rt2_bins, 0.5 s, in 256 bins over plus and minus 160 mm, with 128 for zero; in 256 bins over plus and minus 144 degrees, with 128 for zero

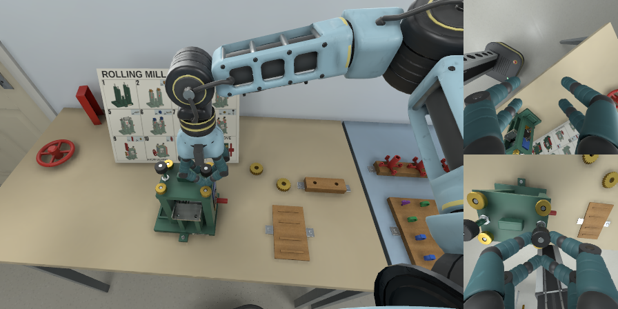R 399 -41 1077, -9 2 -100, -23 -97 0, 17, tips 18 -16 129, 19 17 131, -19 5 125, -19 -4 125. L 335 399 1128, -1 -1 -100, 87 50 -1, 56, tips 19 36 131, 19 -36 131, -19 -36 131, -19 36 131. Base. Camera 128 -20 1484, 60 -17 -78, -28 -96 0

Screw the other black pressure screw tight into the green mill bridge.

0 131 133 128 128 128 106 249 128 128 128 128 128 128 128 128 128 128 128 128 128 128 128 128 128 128 126 128 128 128 128 128 128 128 128 128 128 128 128 128 128 128
